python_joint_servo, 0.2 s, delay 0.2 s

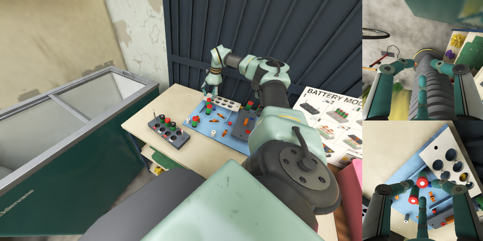R joints 93 66 -97 60 -119 104 -78, 495 -596 933, 0 0 -100, -77 -64 0, 43, tips 0 -29 146, 25 15 147, -26 15 147. L joints 136 61 -125 120 -102 104 -11, 390 327 1063, 0 0 -100, 87 -49 0, 39, tips 0 28 146, 24 -14 147, -24 -13 146. Torso joints 357. Base. Head -37 47. Camera 89 -49 1392, 54 -41 -73, -60 -80 0
right.servo_j([1.622, 1.147, -1.699, 1.050, -2.085, 1.819, -1.363])
right.gripper.move(0.043)
right.move_thumb(0.000, -0.029, 0.146)
right.move_index(0.025, 0.015, 0.147)
right.move_middle(-0.026, 0.015, 0.147)
left.servo_j([2.374, 1.071, -2.189, 2.090, -1.776, 1.811, -0.195])
left.gripper.move(0.039)
left.move_thumb(0.000, 0.028, 0.146)
left.move_index(0.024, -0.014, 0.147)
left.move_middle(-0.024, -0.013, 0.146)
torso.move(0.357)
base.move(0.000, 0.000, 0.000)
head.move(-0.649, 0.819)

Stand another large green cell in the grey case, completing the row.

right.servo_j([1.548, 1.144, -1.679, 1.044, -2.052, 1.744, -1.329])
right.move_thumb(0.000, -0.030, 0.147)
right.move_index(0.025, 0.015, 0.146)
left.servo_j([2.373, 1.070, -2.189, 2.089, -1.776, 1.811, -0.195])
left.gripper.move(0.040)
left.move_thumb(0.000, 0.027, 0.147)
base.move(0.000, 0.000, 0.001)
head.move(-0.647, 0.818)
